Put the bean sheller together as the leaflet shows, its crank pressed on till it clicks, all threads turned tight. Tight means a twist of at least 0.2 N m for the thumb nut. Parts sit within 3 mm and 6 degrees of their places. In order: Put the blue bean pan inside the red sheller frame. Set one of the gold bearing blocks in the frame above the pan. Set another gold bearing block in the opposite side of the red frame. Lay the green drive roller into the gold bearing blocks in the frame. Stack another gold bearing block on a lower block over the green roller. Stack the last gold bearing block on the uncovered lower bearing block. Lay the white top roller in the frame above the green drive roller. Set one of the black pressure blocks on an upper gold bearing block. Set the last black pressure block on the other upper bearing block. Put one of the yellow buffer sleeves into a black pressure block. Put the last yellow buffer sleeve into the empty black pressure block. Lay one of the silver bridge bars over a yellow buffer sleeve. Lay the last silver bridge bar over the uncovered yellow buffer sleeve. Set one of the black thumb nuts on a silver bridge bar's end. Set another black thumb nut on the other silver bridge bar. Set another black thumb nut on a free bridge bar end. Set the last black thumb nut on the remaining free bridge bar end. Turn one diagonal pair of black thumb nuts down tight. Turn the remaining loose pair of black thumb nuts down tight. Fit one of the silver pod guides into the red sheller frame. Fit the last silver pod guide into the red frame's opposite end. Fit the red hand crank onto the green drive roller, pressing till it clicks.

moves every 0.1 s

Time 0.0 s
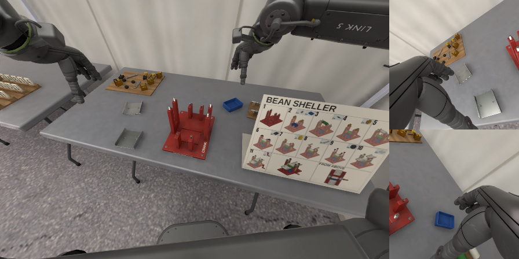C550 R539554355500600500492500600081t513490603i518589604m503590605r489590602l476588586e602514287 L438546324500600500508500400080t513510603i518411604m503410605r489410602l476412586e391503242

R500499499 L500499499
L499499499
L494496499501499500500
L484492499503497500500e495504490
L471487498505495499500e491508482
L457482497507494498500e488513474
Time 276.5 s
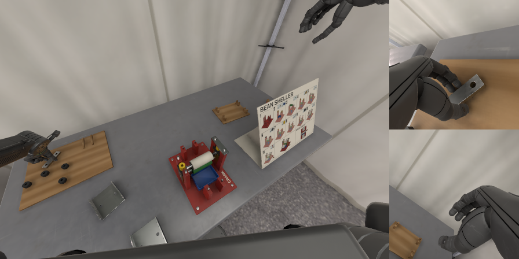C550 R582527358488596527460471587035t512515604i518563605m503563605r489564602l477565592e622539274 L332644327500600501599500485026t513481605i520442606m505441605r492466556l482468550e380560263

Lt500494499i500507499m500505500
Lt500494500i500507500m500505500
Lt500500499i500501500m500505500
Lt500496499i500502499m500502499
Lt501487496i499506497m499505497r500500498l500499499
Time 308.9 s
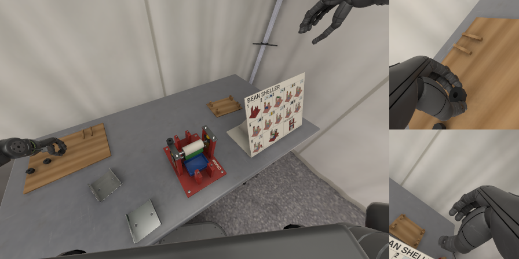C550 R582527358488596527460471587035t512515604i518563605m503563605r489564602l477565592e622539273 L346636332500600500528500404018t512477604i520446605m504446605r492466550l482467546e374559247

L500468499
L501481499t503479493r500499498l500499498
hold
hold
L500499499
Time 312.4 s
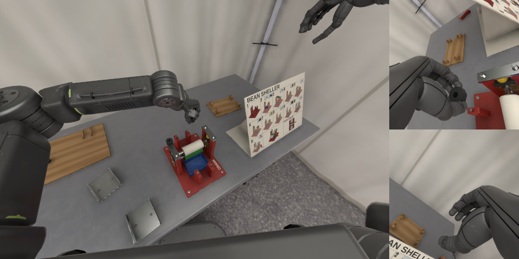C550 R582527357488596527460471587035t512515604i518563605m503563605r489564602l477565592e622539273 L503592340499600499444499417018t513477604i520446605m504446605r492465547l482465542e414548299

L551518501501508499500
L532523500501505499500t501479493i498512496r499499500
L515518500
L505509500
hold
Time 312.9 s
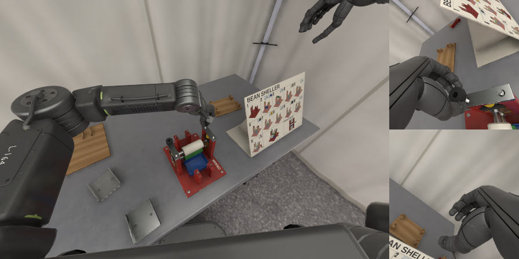C550 R581527357488596527460471587035t512515604i518563605m503563605r489564602l477565592e621538273 L514598340500600500439500421018t512476604i521446605m504446605r491464547l482465542e426551304

hold
hold
L498499499
L497499499499500500500
hold
L498500498
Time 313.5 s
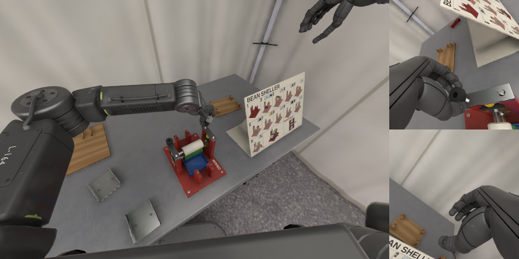C550 R582527357488596527460471587035t512515604i518563605m503563605r489564602l477565592e622538273 L514598340500600499439499421018t512476604i521446605m504446605r491464547l482465542e426551304

L499502497
L499504497
L499505498t503479493i497512496
L499504499
L499504501
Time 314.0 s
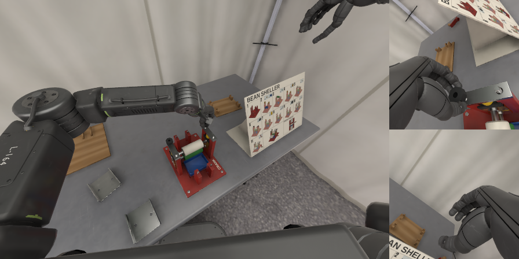C550 R582527357488596527460471587035t512515604i518563605m503563605r489564602l477565592e622538273 L514599340500600499439499421018t512477604i520445605m504446605r491464547l482465542e426552304

L499503501
L499503500
L499503499
L499504498
L499505498500504500500
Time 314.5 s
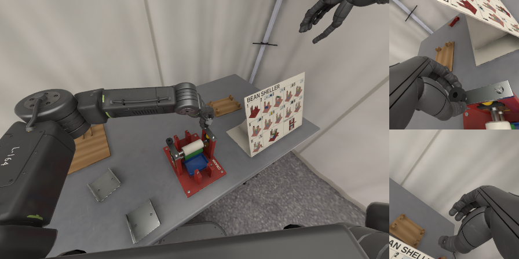C550 R582527357488596527460471587035t512515604i518563605m503563605r489564602l477565592e622538273 L514600341500600499439499421018t512477604i519445605m504446605r491464547l482465542e426552304

L499505498500523500500
L499505498500544501500
L499505499500561501500
L499504500500566500500
L499504501500550498500
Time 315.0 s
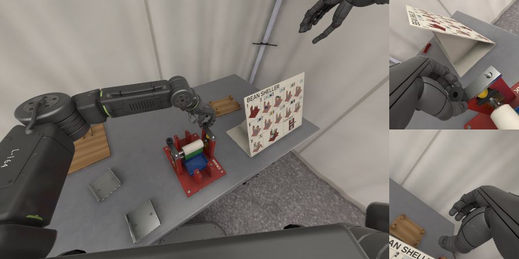C550 R582527358488596527460471587035t512515604i518563605m503563605r489564602l477565592e622539274 L514601341498600499410497456018t513477604i519446605m504447604r491464547l482465542e425555304

L500503500500530497500m501507498
hold
hold
Lt499478492
hold
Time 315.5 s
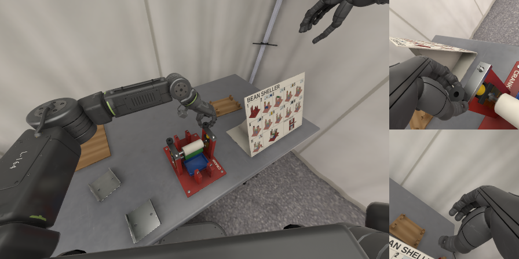C550 R582527358488596527460471587035t512515604i518563605m503563605r489564602l477565592e622538273 L514601341500600500401500489018t514477604i519446605m505447604r491464547l482465542e426558304

hold
L499498499499500501500
L499492499
L499487499
L499482499
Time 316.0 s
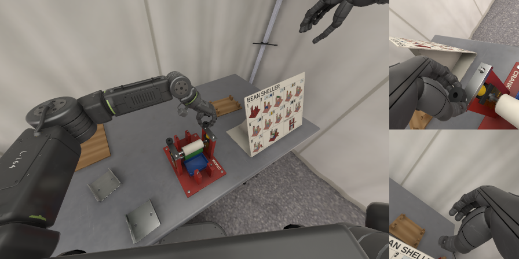C550 R582527357488596527460471587035t512515604i518563605m503563605r489564602l477565592e621538273 L514599340499600499401499489018t511477604i519445605m505446605r491464547l482465542e426557304

L499480498t502482495i499511497m500507498e501487501
L499481498t502485496i499509498m500505498
L499486498
Lt503485496i498509497m500506498
hold
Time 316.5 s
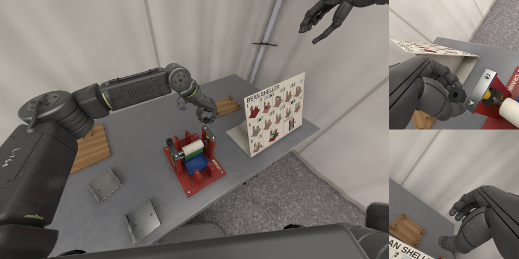C550 R582528357488596527460471587035t512515604i518563605m503563605r489564602l477565592e622539273 L514594340499600499401499489019t510477604i520445606m505445605r491464547l482465542e426553304

hold
hold
L483500513500497500500t504485496
L468502528500494500500
L455508540500492500500
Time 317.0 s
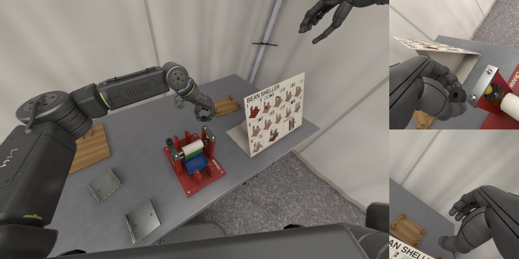C550 R582528357488596527460471587035t512515604i518563605m503563605r489564602l477565592e621539273 L510594344499600499401499487019t511477604i519445605m505446605r491464547l482465542e425554304

L451514543501491500500
L451523542501490500500t503483495
L454531540501490500500t504481494i499511497m500507497
L459539536500490500500t504479493i499512496m500508497e498519497
L463546532500490500500t504478492m500509496e502522498
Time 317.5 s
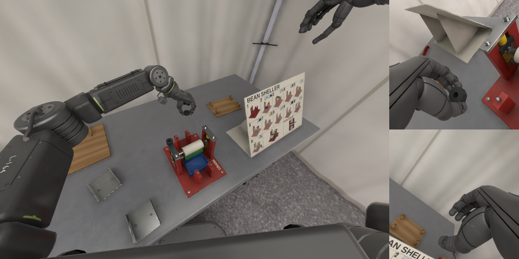C550 R582528357488596527460471587035t512515604i518563605m503563605r489564602l477565592e622539273 L493603361500600499403499474019t512477604i520445605m505446605r491464547l482465542e421560302

L467552528501490500500i498513496e504523498
L469556526501490500500e508526498
L471558524501491500500e513527499
L473559522501491500500
L476558520501492501500
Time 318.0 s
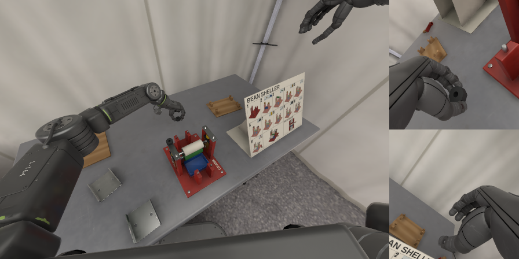C550 R582528357488596527460471587035t512515604i518563605m503563605r489564602l477565592e622539273 L481625372500600499408500462018t513476604i520445606m506446605r491464547l482465542e424570301

L480556516501493501500
L487553510
L493547504
L498533500
hold
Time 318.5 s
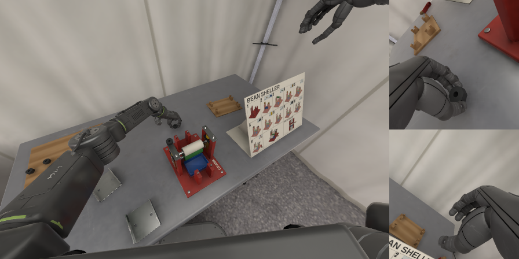C550 R582528357488596527460471587035t512515604i518563605m503563605r489564602l477565592e622539273 L475645377500600499410499456018t513476604i520445606m506446605r491464547l482465542e434580301

hold
hold
hold
hold
Lt502489497i498507498m500504498
Lt500499500i500499500m500501500
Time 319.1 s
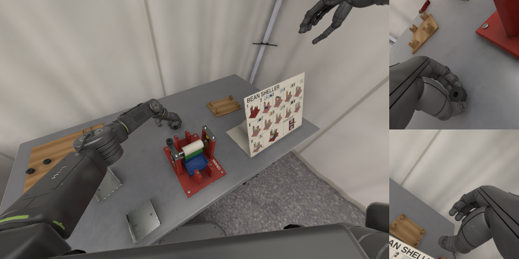C550 R582528357488596527460471587035t512515604i518563605m503563605r489564602l477565592e622539273 L475646377500600500410500456019t512477604i520445606m506446605r491464547l482465542e435580301

Lt500501500m500499500
Lt500501500i500498500m500498500
Lt500501500i500497500m500497500
Lt500502500i500496500m500497500
Lt500508500i500489500m500491500r500502502l500501503
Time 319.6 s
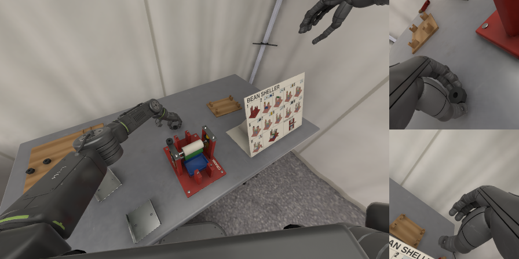C550 R582528357488596527460471587035t512515604i518563605m503563605r489564602l477565592e622539273 L475646377500600500410500456023t512479604i520444605m506443605r491464547l482465542e436580301

Lt501511500i500487500r500501503
Lt501511500i499488500m500493500r500502506l501502505
Lt501505500i499491500m500495501r500500504l500501502
L500500498t500499500
Li500497500r500500502l500500501
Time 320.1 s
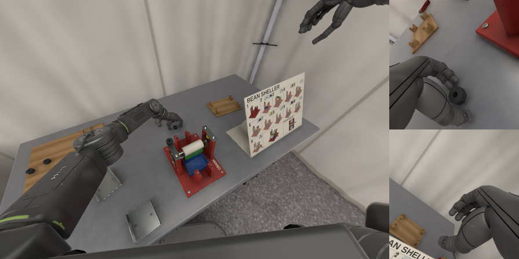C550 R582528357488596527460471587035t512515604i518563605m503563605r489564602l477565592e622539273 L475646377500600500410500456045t513490604i519429605m506435605r491465553l481467547e436580301

L500491499500498500500i500501500
L500475499500495500500i500504500m499497501
L501464499500490500500i500505500r500500501l501500501
L500465498500483500500i501504500m500501499r500500501l501500501e467478498
L500473497500478499500l501500501
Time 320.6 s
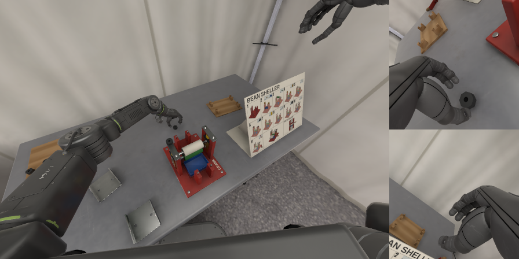C550 R582528357488596527460471587035t512515604i518563605m503563605r489564602l477565592e622539273 L475638377499600500414499448042t513488604i520433605m505432606r491466554l482467548e428576300

L500481498500475499500l500500501
L500485498500474499500i500501500m500501500l500500501
L501487499500474499500l500500501
L500488499500474499500
L500489499501473499500
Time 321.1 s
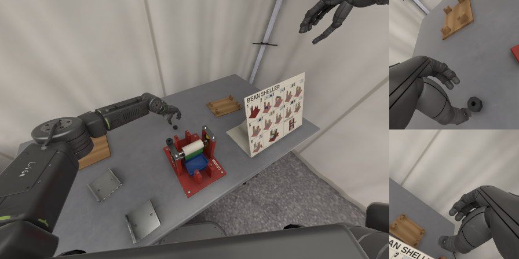C550 R582528357488596527460471587035t512515604i518563605m503563605r489564602l477565592e622539273 L476632377500600500435499424041t513488604i520434605m505434605r491466555l482467549e420569300

L500489499501473500500
L500490499500473500500
L500491499500478500500e503490503
L500494499500485500500
hold
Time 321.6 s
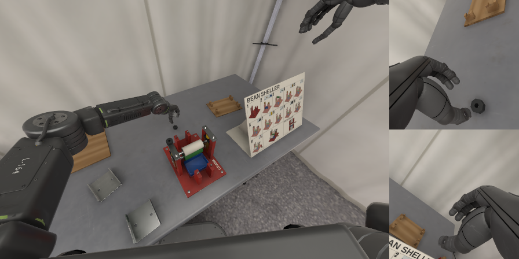C550 R582528357488596527460471587035t512515604i518563605m503563605r489564602l477565592e622539273 L476629377500600500464500407040t513488604i520434605m505434605r491466555l482467550e419564300

hold
hold
hold
L498516498500502499500
L497531498500504499500
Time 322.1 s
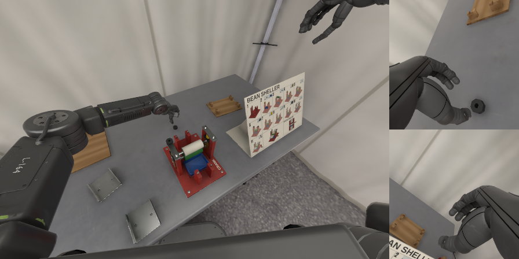C550 R582528357488596527460471587035t512515604i518563605m503563605r489564602l477565592e622539273 L476630377500600500467500405040t513488604i520434605m505434605r491466555l482467550e420564301

L497542498
L497541498
L498533498
L499524498
L499514498
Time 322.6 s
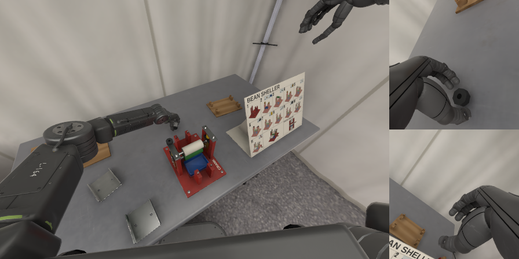C550 R582528357488596527460471587035t512515604i518563605m503563605r489564602l477565592e622539273 L475644377500600500465500406040t513488604i520434605m505434605r491466555l482467550e423573300

hold
hold
Lt500497500i500503500m500502500
Lt500495500i500505500m500505500
hold
Lt500496500i500505500m500505500
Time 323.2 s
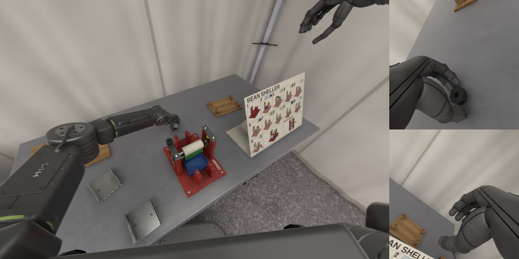C550 R582528357488596527460471587035t512515604i518563605m503563605r489564602l477565592e622539273 L475645377500600500465500406033t513484604i520438605m505438605r491466555l482467550e423574300

Lt500496500i500504500m500505500
Lt500496500i500504500
Lt500496500i500504500m500505500
Lt500496500i500504500m500505500
Lt499496500i500504500
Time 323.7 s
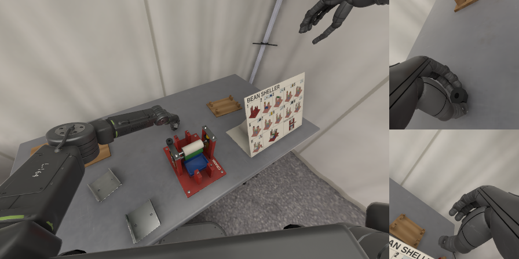C550 R582528357488596527460471587035t512515604i518563605m503563605r489564602l477565592e622539273 L475645377500600500465500406022t513479605i520444605m505444605r491466555l482467550e423574300

Lt499500500m500499500
Lt500491498i499503499m500503499
Lt502483495i499506498m500507497r500500498l501500498
L500499499t503480493i499508497m500510496
L500494499t502485496i499507498m500508497r500500498
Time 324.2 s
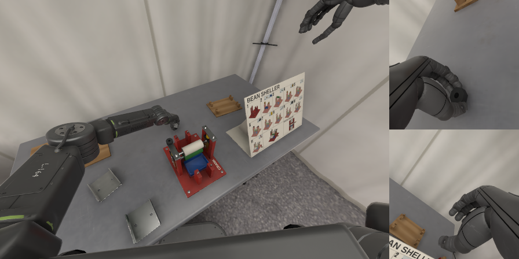C550 R582528357488596527460471587035t512515604i518563605m503563605r489564602l477565592e622539273 L475645377500600500465500406019t513477604i520445605m505445605r491466554l482467548e423574300

L500488499t502485496i498508498m499509497r500500498l501500498
L499478499t501485496i498509498r500500498e495486502
L499469499r500500498l500500498e493480503
L499461499t501483495r500500498l500500498
L499459498r500500498
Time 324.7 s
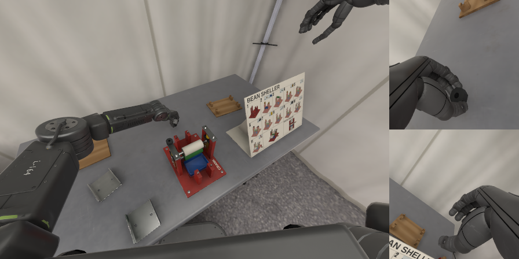C550 R582528357488596527460471587035t512515604i518563605m503563605r489564602l477565592e622539273 L475639377500600500465500406019t513477604i520446605m504446605r491466551l482467546e421568300

L500468499r500500498l500499498
L499481499r500499498
Lr500499498
hold
hold
